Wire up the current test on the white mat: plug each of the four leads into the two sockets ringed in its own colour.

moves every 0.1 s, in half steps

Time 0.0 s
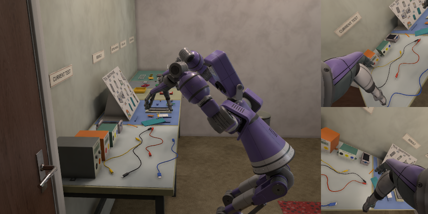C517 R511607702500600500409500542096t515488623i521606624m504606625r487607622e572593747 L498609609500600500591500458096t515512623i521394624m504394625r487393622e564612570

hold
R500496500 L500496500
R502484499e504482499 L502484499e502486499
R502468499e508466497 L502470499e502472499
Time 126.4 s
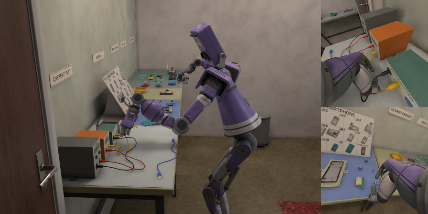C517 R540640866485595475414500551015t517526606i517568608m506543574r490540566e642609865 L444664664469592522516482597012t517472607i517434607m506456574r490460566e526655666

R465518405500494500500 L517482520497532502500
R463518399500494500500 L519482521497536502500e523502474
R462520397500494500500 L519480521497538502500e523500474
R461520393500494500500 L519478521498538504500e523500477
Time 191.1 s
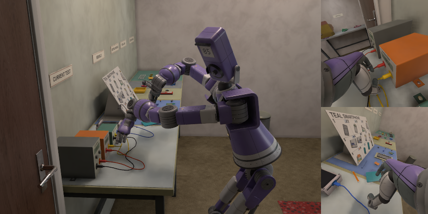C517 R479639718465594502509501600040t515509615i515585616m506544574r490540566e543582744 L441665634465594501511504599014t517474606i517432608m506456574r490460566e509619603

L531474461500520497500t498511502i498486502e484482401
L544466447502528496500t498515509i498485509e490484378
L552454439502534496500i499491508e500476368
L556448434500538497500i500496505e510454365
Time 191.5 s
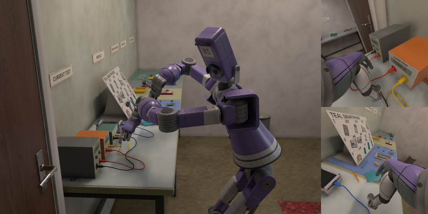C517 R479639718466594502509501600040t515509615i515585616m506544574r490540566e543582744 L451657623468594509532502595038t515489614i515416616m506456574r490460566e507614579

L558450432500538497500i500499501e522436375
L558450432501538494500e533438381
L555454436501536494500e542458392
L548460444502532496500
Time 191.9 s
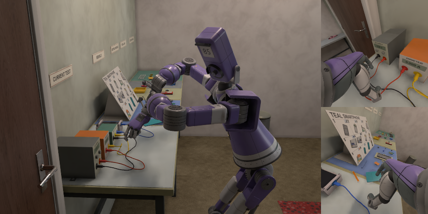C517 R479639718466594502509501600040t515509615i515585616m506544574r490540566e543583744 L463647609473595517556501583040t515491615i515416616m506456574r490460566e513603554

L536468457502524496500
L522478472500516497500
L511490488
hold
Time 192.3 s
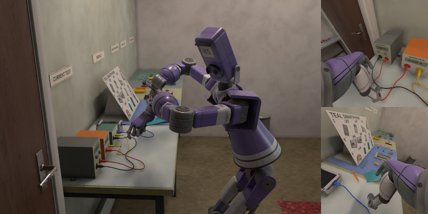C517 R479639718466594503509501600040t515509615i515585616m506544574r490540566e543583744 L467643605476595520564500577040t515491615i515416616m506456574r490460566e519601543

hold
hold
hold
hold
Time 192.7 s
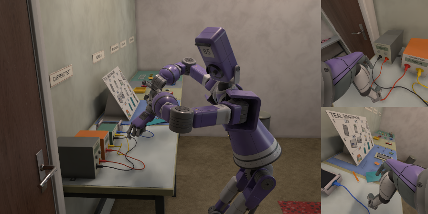C517 R479639718466594503509501600040t515509615i515585616m506544574r490540566e543583744 L467643605476595520564500577040t515491615i515416616m506456574r490460566e519601544

hold
hold
hold
hold
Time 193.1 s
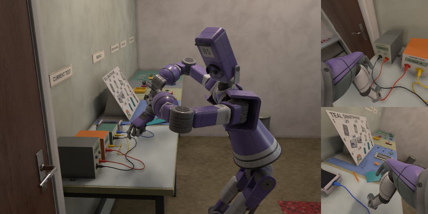C517 R479639718466594503509501600040t515509615i515585616m506544574r490540566e543583744 L467643605476595520564500577040t515491615i515416616m506456574r490460566e519601544

done
